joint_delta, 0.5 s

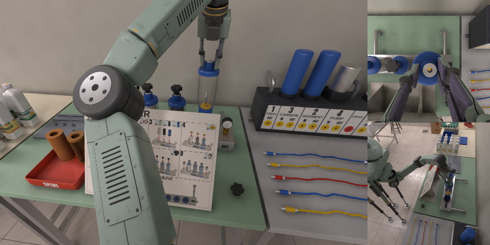R joints -29 115 62 69 88 108 -37, 816 -95 362, 34 -4 -94, -14 -99 -1, 33. Torso joints 601. Base. Camera 243 -1 545, 79 -1 -61, -1 -100 0

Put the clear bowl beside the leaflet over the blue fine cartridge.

R446415532646521437436491
